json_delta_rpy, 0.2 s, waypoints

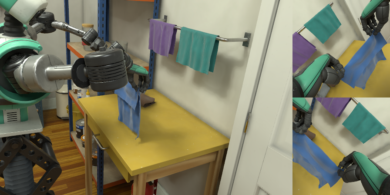R 460 -115 1125, 16 3 -99, 97 18 17, 0, tips 16 44 122, 21 57 125, 4 55 124, -13 52 122, -28 54 110. L 462 93 1125, 17 -7 -98, -91 36 -18, 0, tips 15 -48 121, 21 -56 125, 4 -56 125, -12 -52 121, -28 -54 109. Base. Camera -34 -1033 1515, 47 80 -38, 87 -48 7

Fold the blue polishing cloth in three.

{"right": {"position": {"x": -0.6, "y": -1.3, "z": 0.1}, "rotation": {"roll": 0.2, "pitch": 0.0, "yaw": 0.7}, "thumb": {"thumb_x": 0.5, "thumb_y": 9.3, "thumb_z": -3.7}, "index": {"index_x": -0.6, "index_y": -8.2, "index_z": -3.2}, "middle": {"middle_x": 0.2, "middle_y": -1.6, "middle_z": -0.7}, "ring": {"ring_x": 0.0, "ring_y": -0.1, "ring_z": 0.0}, "little": {"little_x": 0.1, "little_y": 0.6, "little_z": 0.0}}, "left": {"position": {"x": -0.4, "y": -1.0, "z": 0.2}, "rotation": {"roll": 0.2, "pitch": 0.0, "yaw": 0.5}, "thumb": {"thumb_x": 1.3, "thumb_y": -6.7, "thumb_z": -3.0}, "index": {"index_x": -0.1, "index_y": 7.4, "index_z": -3.0}, "middle": {"middle_x": 0.2, "middle_y": 2.0, "middle_z": -0.9}, "ring": {"ring_x": 0.0, "ring_y": -0.3, "ring_z": 0.0}}, "base": {"forward": -69.5, "left": -96.9, "turn_left": 0.0}}
